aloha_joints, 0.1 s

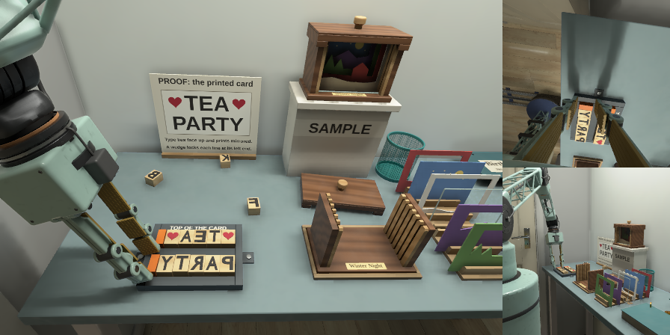R joints 30 65 66 -10 67 156, 775 -495 46, -34 0 -94, 0 -100 0, 45. Torso joints 272. Camera 618 -189 471, -6 -80 -60, -100 4 5
[0.524, 1.141, 1.147, -0.182, 1.164, 2.716, 0.25, 0.272]

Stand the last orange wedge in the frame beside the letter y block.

[0.523, 1.142, 1.147, -0.183, 1.165, 2.716, 0.27, 0.272]
